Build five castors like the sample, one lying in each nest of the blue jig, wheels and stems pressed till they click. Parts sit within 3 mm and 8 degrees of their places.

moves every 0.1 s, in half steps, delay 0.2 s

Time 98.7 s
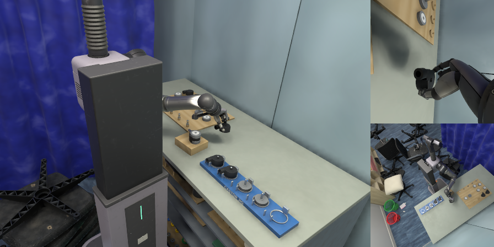C530 R551663523547587484534499594031t513510604i513569605m505537553r492536547e462642540

R517498354e578518414
R517498352500498498500
R517498352
R517496352
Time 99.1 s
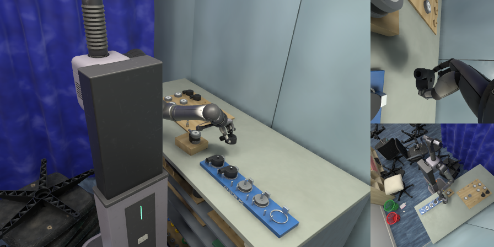C530 R554663499547587484534499594031t513510604i513569605m505537553r492536547e475646528

R515496354
R515496354
R515500354
R515506358
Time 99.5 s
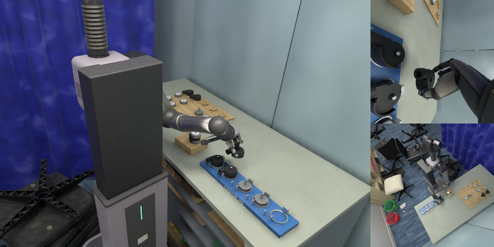C530 R558664475548587485533499595031t513510604i513569605m505537553r492536547e486647511

R512516380
R508526416
R502528454
R500520480
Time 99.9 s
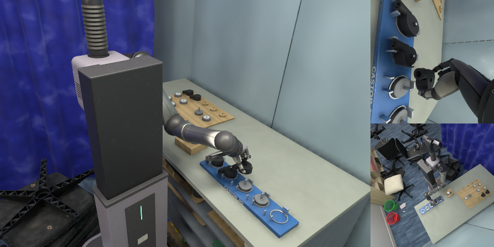C530 R561665452548587485533499595031t513510604i513569605m505537553r492536547e492644492

hold
hold
hold
hold
